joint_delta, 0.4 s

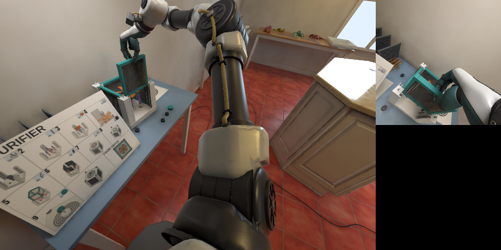R joints -28 125 51 -15 51 134, 563 -568 350, 6 2 -100, 100 5 6, 10, tips 16 37 123, 22 62 125, 3 61 123, -10 40 66, -21 39 60. Torso joints 269. Base. Head -64 42. Camera 76 -81 610, 26 -66 -70, -89 -44 9

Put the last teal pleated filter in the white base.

R495492513500483495490t501514495i500493498m501494497l500500500 B500500500 E501500
